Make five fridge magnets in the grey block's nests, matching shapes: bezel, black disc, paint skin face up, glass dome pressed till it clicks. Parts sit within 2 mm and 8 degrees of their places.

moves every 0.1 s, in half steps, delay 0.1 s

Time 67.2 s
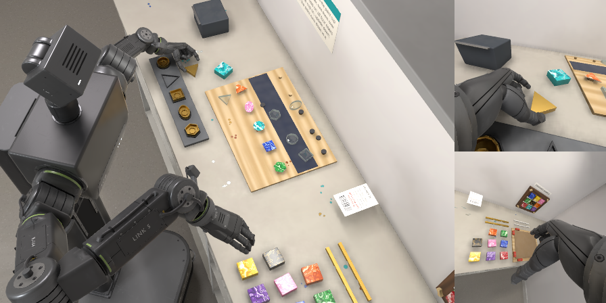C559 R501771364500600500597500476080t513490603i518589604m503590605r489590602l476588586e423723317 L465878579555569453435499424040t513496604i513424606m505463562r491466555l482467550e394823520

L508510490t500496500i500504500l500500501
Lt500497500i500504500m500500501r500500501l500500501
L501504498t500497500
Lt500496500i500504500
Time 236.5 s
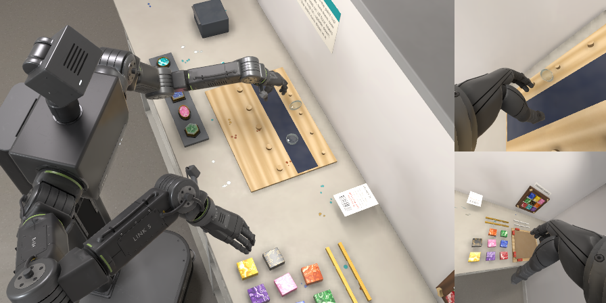C559 R501771364500600500597500476080t513490603i518589604m503590605r489590602l476588586e423723317 L542867533499600500413500451053t513493605i520428606m505428606r492466555l482467550e444830517

L601518487
L564530490501498498500
L531532492
L508524495
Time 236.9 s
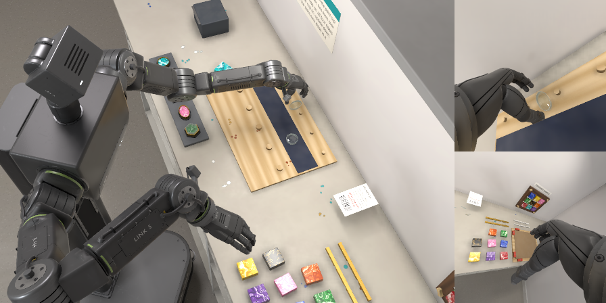C559 R501771364500600500597500476080t513490603i518589604m503590605r489590602l476588586e422723317 L558871532500600500414500449053t513493605i520428606m505428606r492466555l482467550e462825512

hold
hold
hold
hold
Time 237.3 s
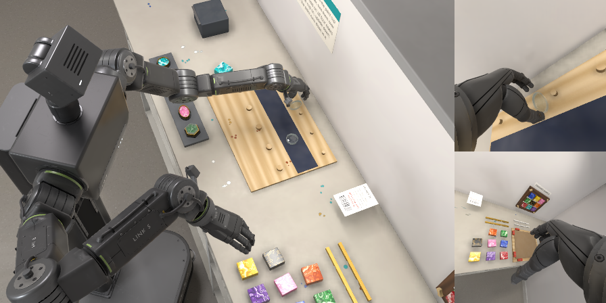C559 R501771364500600500597500476080t513490603i518589604m503590605r489590602l476588586e422723317 L559873531500600500414500449053t513493605i520428606m505428606r492466555l482467550e464825510

L498500499
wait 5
L496496499
hold
hold
hold
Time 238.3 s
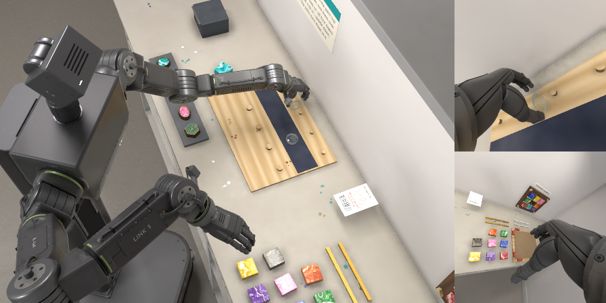C559 R501771364500600500597500476080t513490603i518589604m503590605r489590602l476588586e422723317 L559873531500600500414500449053t513493605i520428606m505428606r492466555l482467550e463825510

L497506501500494500500
L497516501500490500500
L498524499500490500500
L498526499500492500500t500498500i500502500m500503500
L498520499t500496500i500504500m500505500
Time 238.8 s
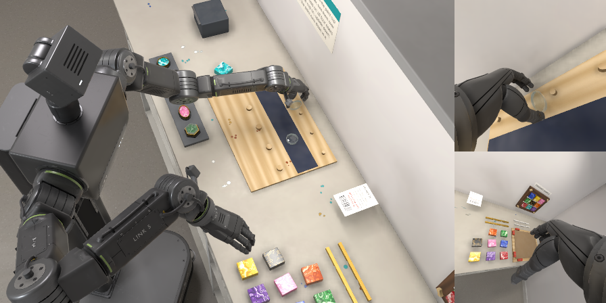C559 R501771364500600500597500476080t513490603i518589604m503590605r489590602l476588586e422723317 L559876532500600500416500445053t513493605i520428606m505428606r492466555l482467550e464825509

L498512499t500496500m500505500
Lt500496500i500504500m500506500
Lt500496500i500505500m500506500
Lt500501500i500505500m500501500
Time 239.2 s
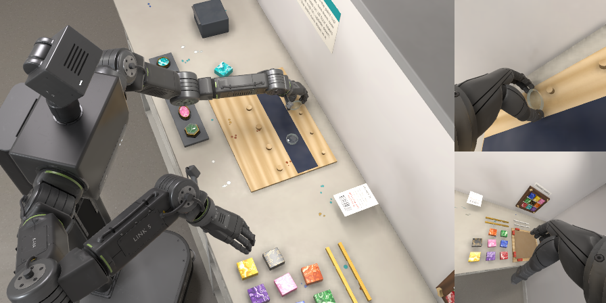C559 R501771364500600500597500476080t513490603i518589604m503590605r489590602l476588586e422723317 L559878532500600500417500444045t513490605i520432606m505433606r492466555l482467550e465825508

Lt500499500i500501500m500502499
Lt500493499i499501499m500504498r500500499
Lt501489499i499503500m500505499r500500497l500500498
Li499504499l501500498
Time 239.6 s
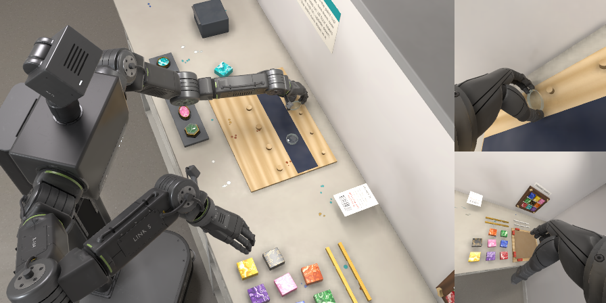C559 R501771364500600500597500476080t513490603i518589604m503590605r489590602l476588586e422723317 L559878531500600500417500444043t513490605i520434605m505435605r492466554l482467549e465825508

Lm500506499
L496486500i500505499r500500498l501499498
L496464500t500490499r500500498
L482444497500504500500
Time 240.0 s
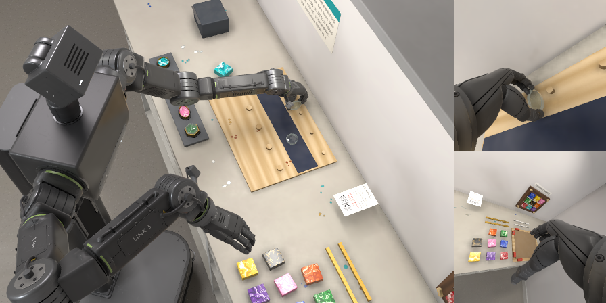C559 R501771364500600500597500476080t513490603i518589604m503590605r489590602l476588586e422723317 L559877532500600500417500444042t513489605i520434605m505435606r492466552l483466547e465826508

L459436495500508500500i499504500r500500498l500500498
L442446495500520500500
L439464496500532500500
L436482495500544500500r500499498l500500498
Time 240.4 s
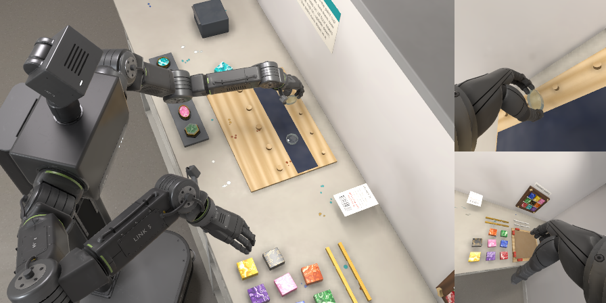C559 R501771364500600500597500476080t513490603i518589604m503590605r489590602l476588586e422723317 L553868531500600500414500449042t513489605i520434605m505435606r492466550l482466545e459827512

L427494494499550502500
L416498491499552502500
L407498492500552500500
L403498491500552500500
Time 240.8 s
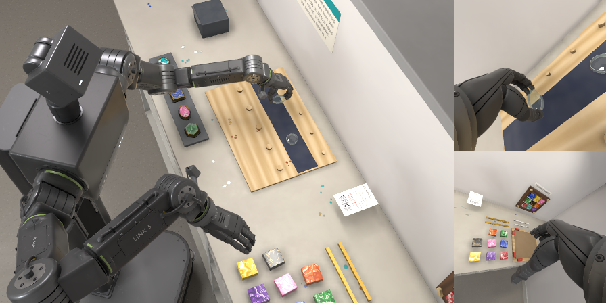C559 R501771364500600500597500476080t513490603i518589604m503590605r489590602l476588586e422723317 L542867530500600500404500473042t513489605i520434605m505435606r492466548l482466543e446828519

L400498492498552499500m500505499r500499499l500499500
L402498492498554499500
L402500492497554501500
L402500492499554502500
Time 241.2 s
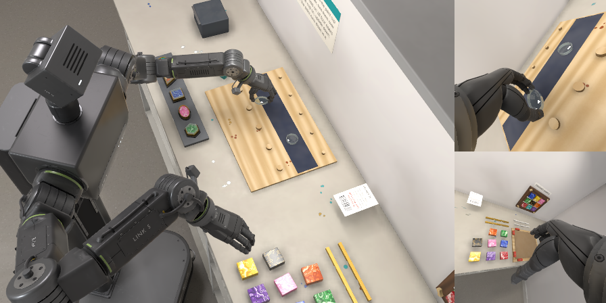C559 R501771364500600500597500476080t513490603i518589604m503590605r489590602l476588586e422723317 L526867529501600500400501501042t513489605i520434605m505435606r492465547l482465543e430825528

L403500491499552502500
L403498491500552500500
L403498491500552500500
L402498492500552500500
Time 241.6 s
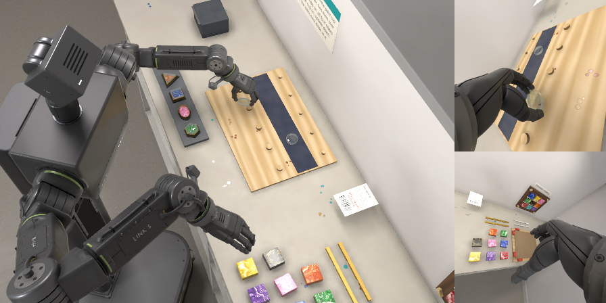C559 R501771364500600500597500476080t513490603i518589604m503590605r489590602l476588586e423723317 L511867527500600500405500530042t513489605i520434605m505435606r492465547l482465543e417819534

L402498492500552500500
L402500492497552501500
L400500492497554501500
L402500492497554501500
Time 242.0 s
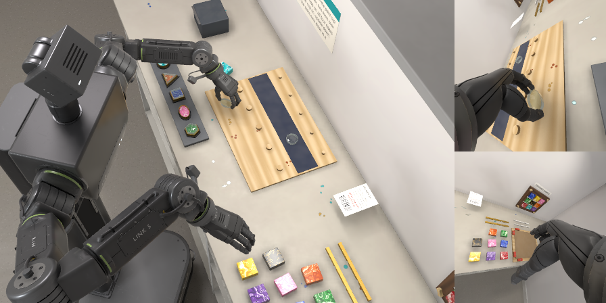C559 R501771364500600500597500476080t513490603i518589604m503590605r489590602l476588586e423723317 L494867526500600500419500559042t513489605i520434605m505435606r492465547l482465543e404811538

L402498492500552500500
L402498492500552500500
L400500492500552500500
L405500491500552500500
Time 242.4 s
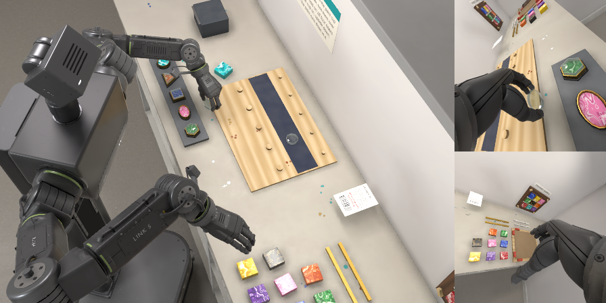C559 R501771364500600500597500476080t513490603i518589604m503590605r489590602l476588586e423723317 L481867525500600500436500577042t513489605i520434605m505435606r492465547l482465543e398807538

L410500493500548500500
L425502495499540502500
L444506496499530502500
L465506497499518502500
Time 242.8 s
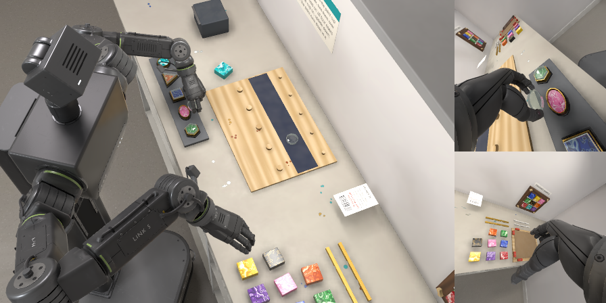C559 R501771364500600500597500476080t513490603i518589604m503590605r489590602l476588586e423723317 L468867524500600500457500590042t513489605i520434605m505435606r492465547l482465543e391803537

L482504497500510500500
hold
L496500500500502500500t499490499r499499500
hold
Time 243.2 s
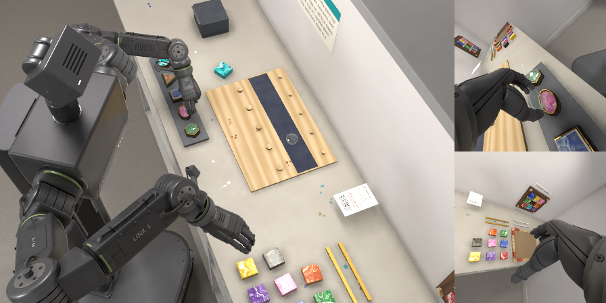C559 R501771364500600500597500476080t513490603i518589604m503590605r489590602l476588586e423723317 L465868524500600500463500593042t513489605i520434605m505435606r492465547l482465543e389801537

hold
L498500499
hold
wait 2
L488502498
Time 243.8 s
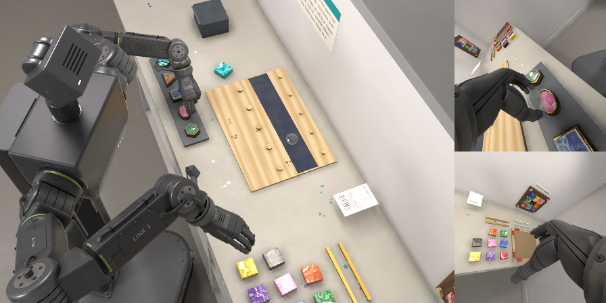C559 R501771364500600500597500476080t513490603i518589604m503590605r489590602l476588586e423723317 L465868524500600500463500593042t512489604i520434605m505435606r491464547l482465543e390802537

L477504498501498498500
L474512496
L477518498
L486520497
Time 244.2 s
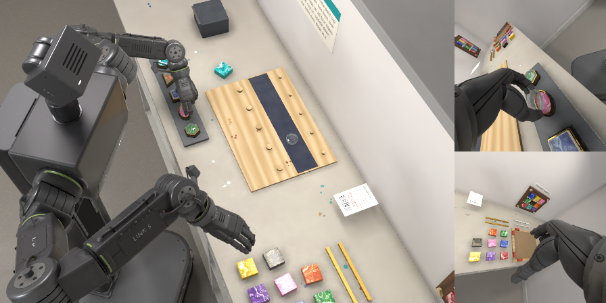C559 R501771364500600500597500476080t513490603i518589604m503590605r489590602l476588586e423723317 L462869523501600500462500593042t512489604i520434605m505435606r491464547l482465543e387801536

L492520499t501493499i500503499m500504499
L496514499t500498500i500501500m500501500
L498510499t500501500i500499500m500499500
Lt500501500i500498500m500499500
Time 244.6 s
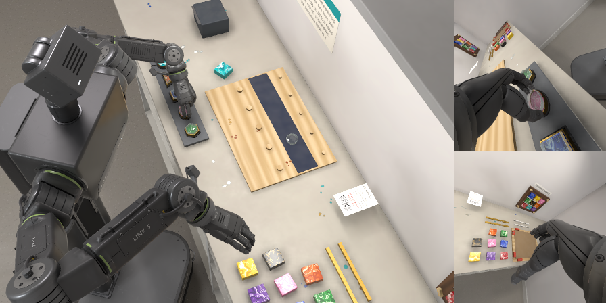C559 R501771364500600500597500476080t513490603i518589604m503590605r489590602l476588586e423723317 L461873523501600500462500593043t512490604i520434605m505435606r491464547l482465543e387802534

Lt500502500i500498500m500498500
Lt500502500i500497500m500497500
Lt500503500i500497500m500495500
Lt500501500
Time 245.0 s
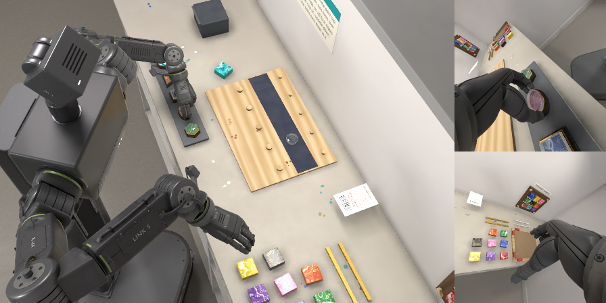C559 R501771364500600500597500476080t513490603i518589604m503590605r489590602l476588586e423723317 L461873523501600500462500593048t512492604i520431605m505433605r491464547l482465543e387803534

Lm500496501
Lt501499500m500498500r500502502l500500501
Lr500501502l501502505
Lr500501506
Lr500501505l500500502
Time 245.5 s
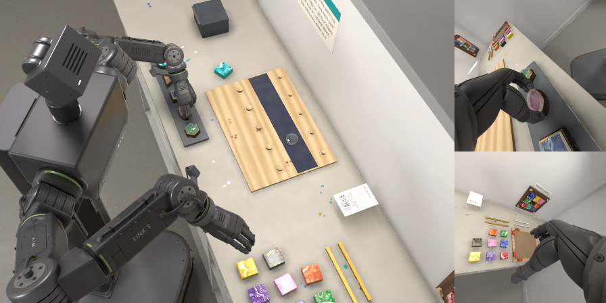C559 R501771364500600500597500476080t513490603i518589604m503590605r489590602l476588586e423723317 L461873523501600500462500593051t512493604i520430605m505429605r491465549l482467546e387803534

L498494499r500500503l500500501
L498484499m500501500r500500502l500500501
L504474500t500498500i500501500r500500502l501501503
L514466497t501493500i499503500m500503500r500500501l501500501
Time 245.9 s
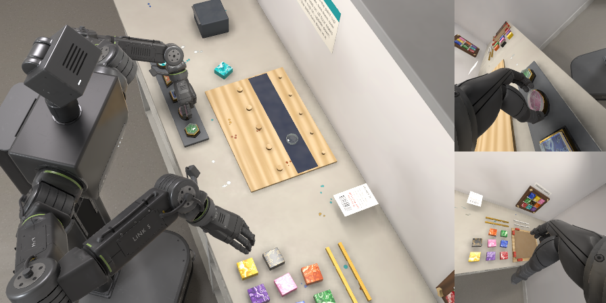C559 R501771364500600500597500476080t513490603i518589604m503590605r489590602l476588586e423723317 L461872523501600500462500593051t512493604i520430605m505429605r491466554l482467548e387802534

L537468488500494500500t500498500i500502500r500500501l500500501
L568478479500488500500t500497500i500502500
L597488471498482499500t500501500i500501500
L616494465498478499500i499500500
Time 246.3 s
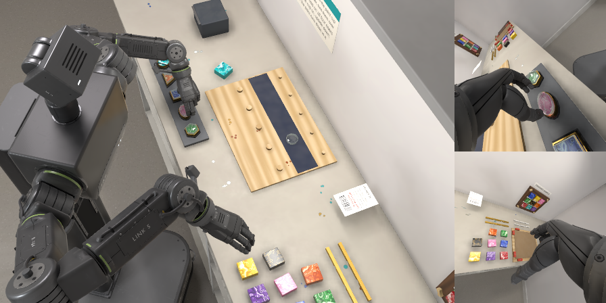C559 R501771364500600500597500476080t513490603i518589604m503590605r489590602l476588586e423723317 L465868522500600500460500592045t513489604i520432605m505431605r491466555l482467550e389802536

L626496463498478499500i500499500
L630498462500476500500
L633498461501478498500
L633498461501478498500
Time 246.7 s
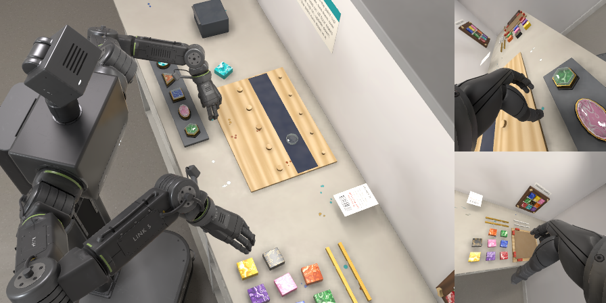C559 R501771364500600500597500476080t513490603i518589604m503590605r489590602l476588586e423723317 L485867516500600499450500586045t513489604i520432605m505432605r491466555l482467550e404808540

L633496461501478498500
L630496462501476498500
L630496462501476498500
L630496462501476498500
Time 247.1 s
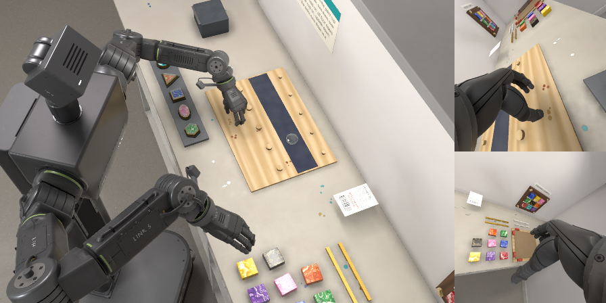C559 R501771364500600500597500476080t513490603i518589604m503590605r489590602l476588586e423723317 L509867509500600500438500579045t513490604i520431605m505432605r491466555l482467550e426814539

L633496461501478498500
L633496461501478498500
L632496458501478498500
L632496458501478498500
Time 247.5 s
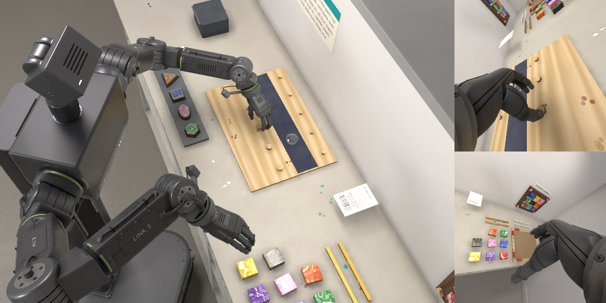C559 R501771364500600500597500476080t513490603i518589604m503590605r489590602l476588586e423723317 L530867503499600500429500570045t513490604i520431605m505432605r491466555l482467550e445818532

L622500461501478498500
L605510467499482497500
L577520474499486497500
L545532483
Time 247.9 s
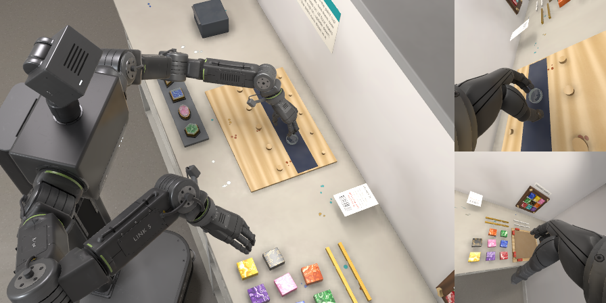C559 R501771364500600500597500476080t513490603i518589604m503590605r489590602l476588586e422723317 L549868498499600500421500562045t513490604i520431605m505432605r491466555l482467550e460819522

L521530489
hold
L499510497
hold
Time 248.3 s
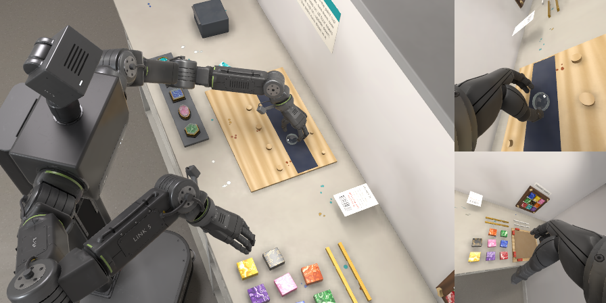C559 R501771364500600500597500476080t513490603i518589604m503590605r489590602l476588586e422723317 L553872496500600499420500560045t513490604i520431605m505432605r491466555l482467550e463820519

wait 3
L498498499
hold
hold
L499508497502500501500
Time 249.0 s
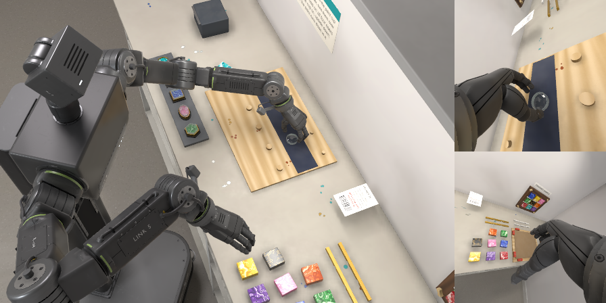C559 R501771364500600500597500476080t513490603i518589604m503590605r489590602l476588586e422723317 L553873496500600500420500560045t513490604i520431605m505432605r491466555l482467550e463820519

L499520497
L499526497
L499524497t500497500i500503500m500503500
L499518497t500495500i500505500m500505500
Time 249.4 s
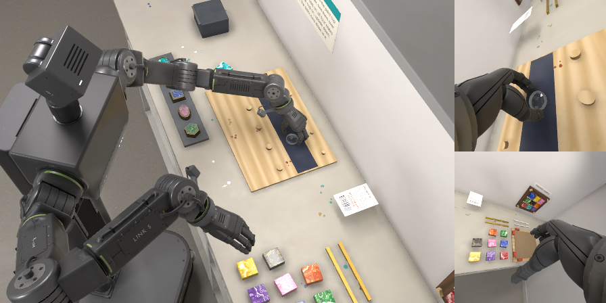C559 R501771364500600500597500476080t513490603i518589604m503590605r489590602l476588586e422723317 L554876496500600500420500560044t513489604i520432605m505432605r491466555l482467550e463821517

L498510499t500495500i500505500m500505500
Lt500496500i500505500m500505500
Lt500496500i500505500m500505500
Lt500499500i500501500m500501500
Lt500494499i500502500m500502499r500500499l501500499
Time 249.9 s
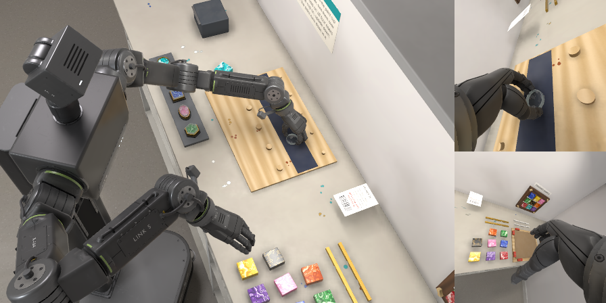C559 R501771363500600500597500476080t513490603i518589604m503590605r489590602l476588586e422723317 L554878496500600500420500560035t513486605i520438605m505438606r491466555l482467550e464821516

Lt500490498i499503499m500503498r500500497l501500498
hold
Li499505499m500505499l501500498
Lt501491499r500500498l501500498
L498486499r500500498
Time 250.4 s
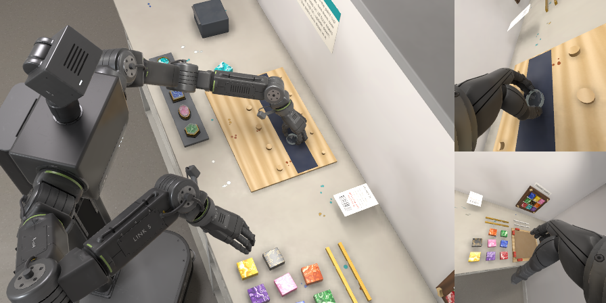C559 R501771364500600500597500476080t513490603i518589604m503590605r489590602l476588586e422723317 L554878496500600500420500560034t513484604i520437605m505437605r491466553l483467547e464821516

L496464500r500500498l500500498
L484446509500496500500
L463436524500492500500r500500498l500500498
L436444544500486500500
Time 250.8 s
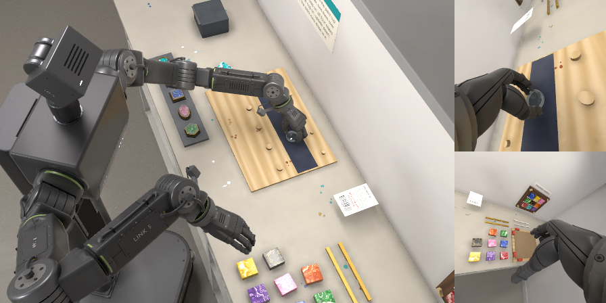C559 R501771363500600500597500476080t513490603i518589604m503590605r489590602l476588586e422723317 L552872497500600501419500558034t513484605i520438605m505438605r492466550l482467545e461820520

L409464564500478500500
L392482576500474500500r500499498l500499499
L382494585500470500500e374486565
L376498588499470502500e370482553
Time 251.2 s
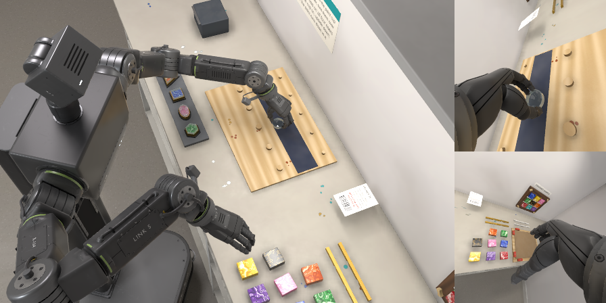C559 R501771364500600500597500476080t513490603i518589604m503590605r489590602l476588586e422723317 L537867508500600501412500547034t513484605i520438605m505438605r492466548l482466544e444818532

L376498589499470502500e367482541
L376498589499470502500
L374500589500470500500
L373500591500470500500
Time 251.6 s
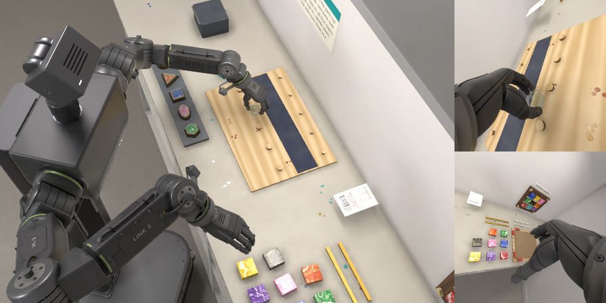C559 R501771364500600500597500476080t513490603i518589604m503590605r489590602l476588586e423723317 L520867520500600500406500534034t513484605i520438605m505438605r492465548l482466543e428816537

L372500592502468501500
L374500593502468501500
L374500593501468503500
L372500592499470502500
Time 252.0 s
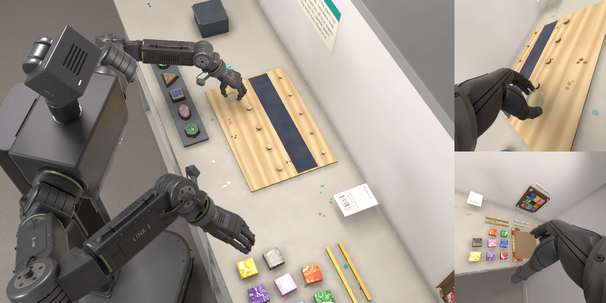C559 R501771364500600500597500476080t513490603i518589604m503590605r489590602l476588586e423723317 L501867535500600500402500518034t513484605i520438605m505438605r492465548l482466543e407813537

L372500592502470501500e397484456
L372500592502468501500e408510433
L372500592502468501500e422524419
L371500592499468502500e436530415
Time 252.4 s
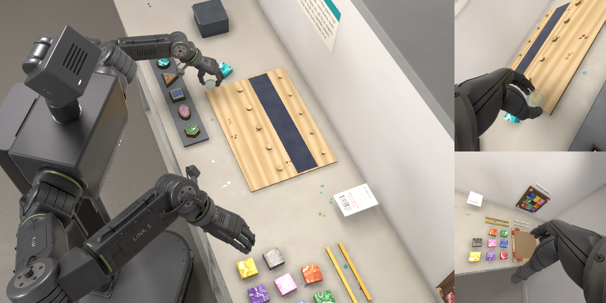C559 R501771364500600500597500476080t513490603i518589604m503590605r489590602l476588586e423723317 L481867549500600500400500501034t513484605i520438605m505438605r492465548l482466543e390810531

L371502592499468502500e446520428
L371502590500468500500e461520434
L371504590502468501500e466510448
L375504585502470501500e471500463
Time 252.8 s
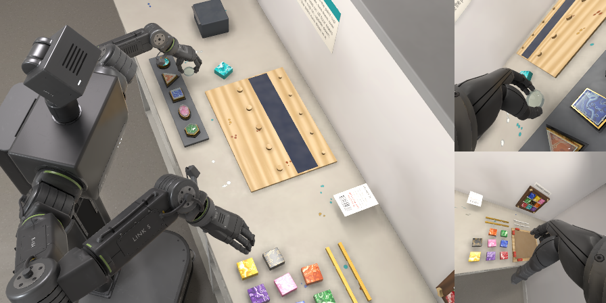C559 R501771364500600500597500476080t513490603i518589604m503590605r489590602l476588586e423723317 L462867564500600499401500484034t513484605i520438605m505438605r492465548l482466543e381814519

L384502580499472502500e474490479
L401504567499476502500
L424508552500482500500
L451508533502488501500
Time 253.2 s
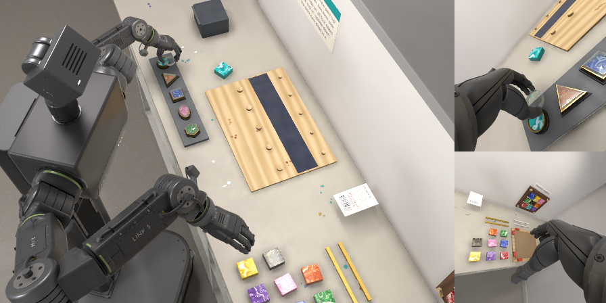C559 R501771364500600500597500476080t513490603i518589604m503590605r489590602l476588586e423723317 L444867576500600499405500470034t513484605i520438605m505438605r492465548l482466543e377813515

L474506518
hold
hold
hold
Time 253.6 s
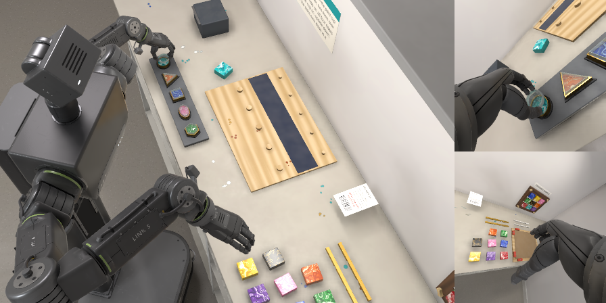C559 R501771364500600500597500476080t513490603i518589604m503590605r489590602l476588586e423723317 L440868579500600500406500466034t513484605i520438605m505438605r492465548l482466543e376813514

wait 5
L501500498
hold
hold
Lt499491498r500499499l500499499
hold
hold
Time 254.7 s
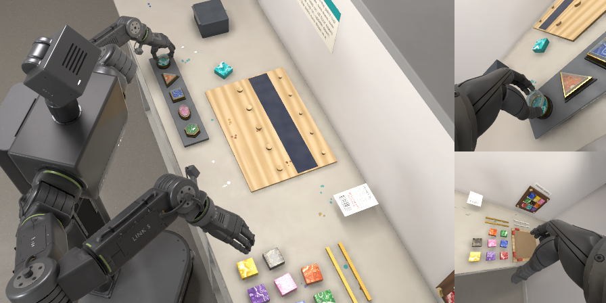C559 R501771364500600500597500476080t513490603i518589604m503590605r489590602l476588586e423723317 L440868579500600500406500466034t512484604i520438605m505438605r492465547l482465543e376813514

L494506504499502502500
L490516509
L490522509
L493524506t501493499i500503499m500503499r500499500
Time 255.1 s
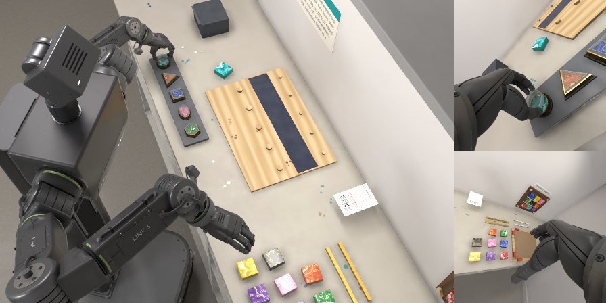C559 R501771364500600500597500476080t513490603i518589604m503590605r489590602l476588586e423723317 L439870580499600500406499467034t512484604i520438605m505438605r492465547l482465542e376813514

L497518501t500498500i500501500m500501500r500499500
L498512499t500501500i500499500m500499500r500501500
Lt500501500i500499500m500499500r500501500
Lt500502500i500498500m500498500
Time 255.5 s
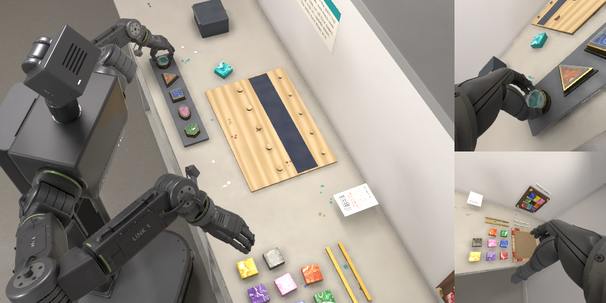C559 R501771364500600500597500476080t513490603i518589604m503590605r489590602l476588586e423723317 L439873581499600500406499467036t512486604i520437605m505437605r492465547l482465542e377814515

Lt500502500i500497500m500497500
Lt500502500m500497500
Lr500500501l500500502
Lt501501500i500499500m500499500r500501505l500501502
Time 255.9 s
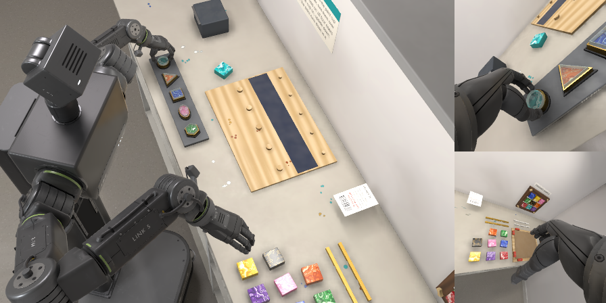C559 R501771364500600500597500476080t513490603i518589604m503590605r489590602l476588586e423723317 L439873581499600500406499467042t512488604i520434605m505434605r492465547l482465543e377814515

Lr500501504l501502505
Ll500501503
Lr500500502
Ll500500501
L498492499r500500502
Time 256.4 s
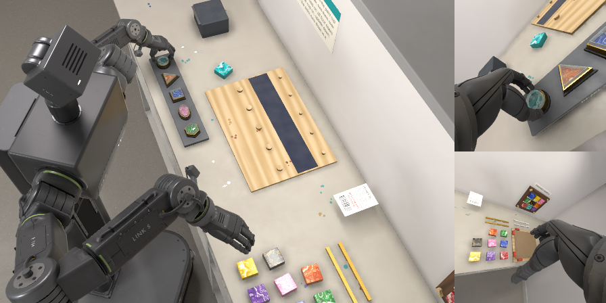C559 R501771364500600500597500476080t513490603i518589604m503590605r489590602l476588586e423723317 L439873581499600500406499467042t512488604i520433605m505433605r492466552l482467547e377814515

L498478499r500500503l501501503
L498470499r500500502l500500501
L499470502501502498500r500500502l500500501
L499478504l500500501
